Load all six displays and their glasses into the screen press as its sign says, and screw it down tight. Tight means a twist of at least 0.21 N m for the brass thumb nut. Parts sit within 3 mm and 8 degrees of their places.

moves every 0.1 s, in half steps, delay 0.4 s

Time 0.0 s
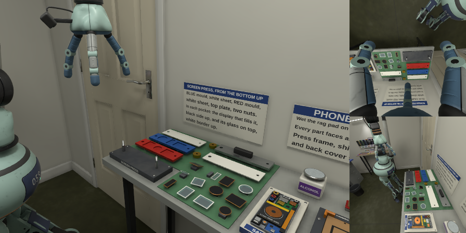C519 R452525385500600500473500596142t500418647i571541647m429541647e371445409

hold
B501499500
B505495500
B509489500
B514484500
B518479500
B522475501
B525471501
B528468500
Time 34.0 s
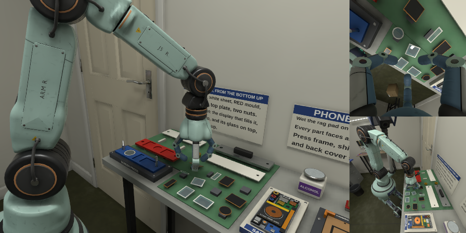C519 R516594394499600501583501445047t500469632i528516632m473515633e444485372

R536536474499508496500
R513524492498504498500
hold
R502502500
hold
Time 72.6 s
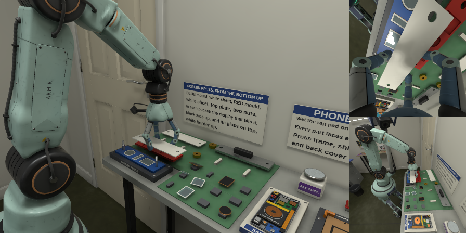C519 R482592430501600500566500575071t500455646i536522646m465523646e438484369

hold
hold
R500512502498502500500
R500524502
R500522500
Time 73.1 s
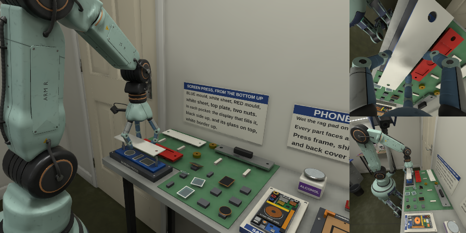C519 R468592431501600501566499575071t500455646i536522646m465523646e436483364

R500514498
R500510500
R500508502
R500504500
hold
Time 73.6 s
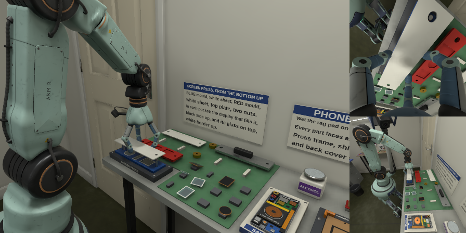C519 R468596431500600500566500575071t500455646i536522646m465523646e437484366

hold
hold
R500520500
R500538500
R500536500
R500526500i496496500
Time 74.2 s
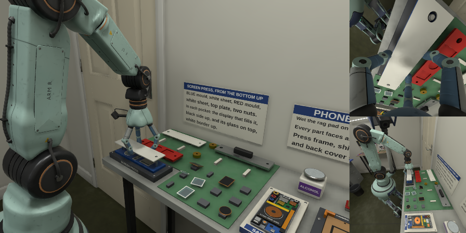C519 R468597431501600500566500575071t500455646i536522646m465523646e438484367

R500512500t500503500i499498500m500498500
Rt500499500i504501500m495501500
Rt500496500i508503500m492503500
Rt500496500i508503500m492503500
Rt500497500i507502500m494502500
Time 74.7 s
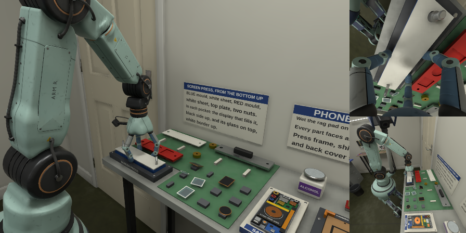C519 R468605431500600500566500575070t500454646i535522646m465522646e440484371

Ri503501500m497501500
R500500500m499500500
hold
hold
R505486505
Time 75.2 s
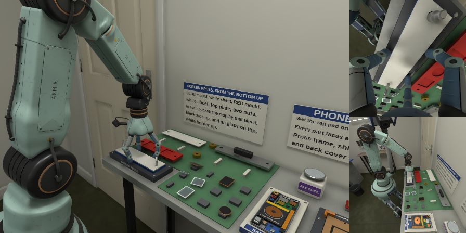C519 R468605431500600500566500575085t500449646i544525646m456525646e440485372

R510470515
R528466538
R546470561t500497500i502502500m498501500
R557480574
R557488574
R542496556
R526500536502500500500
